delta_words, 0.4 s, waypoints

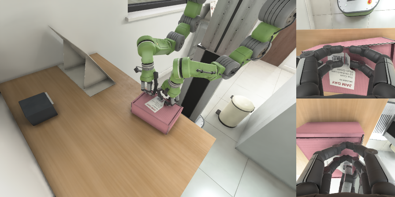R 73 524 553, 20 97 -15, 55 2 83, 0, tips 18 -4 144, 18 5 144, -18 5 146, -18 -4 146. L 157 535 522, -5 97 23, 69 20 -70, 10, tips 19 14 130, 18 -13 130, -18 -13 130, -18 13 130. Base. Camera 619, 8 72 69, 99 -11 0

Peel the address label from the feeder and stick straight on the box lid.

R right 2 down 12 away 2 tipright 1t501529480i500458467m500456463r500545462 L left 7 down 2 near 3 tipnear 1 tipleft 2 open 2t500501500i500499500m500499500r500501501 B500500500
